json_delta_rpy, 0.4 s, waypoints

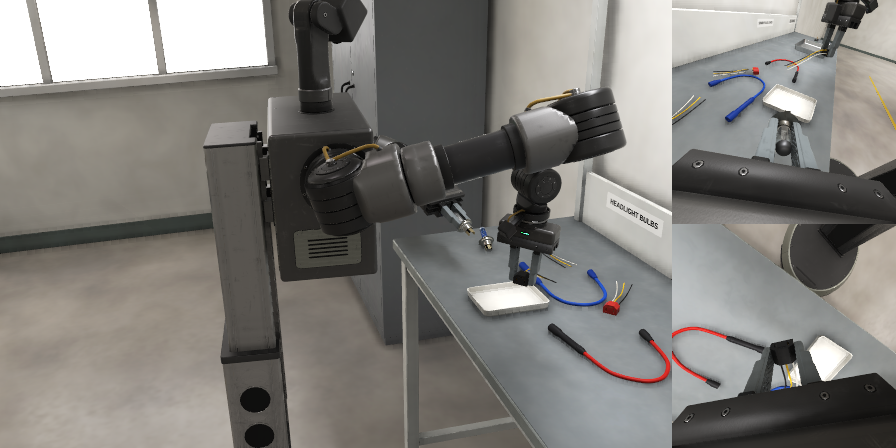R 447 -62 151, -5 6 -100, -78 62 7, 30. L 424 310 127, 35 -86 -38, -93 -37 -1, 18. Base. Camera -18 -1238 763, 7 93 -37, 99 -10 -5

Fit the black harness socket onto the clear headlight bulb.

{"right": {"position": {"x": 18.7, "y": 35.5, "z": 3.4}, "rotation": {"roll": -0.8, "pitch": 3.1, "yaw": -30.4}, "grip": 0.00}, "left": {"position": {"x": 14.7, "y": -55.0, "z": 12.8}, "rotation": {"roll": -2.7, "pitch": -1.3, "yaw": 3.9}, "grip": 0.00}, "base": {"forward": 0.0, "left": 0.0, "turn_left": -0.1}}
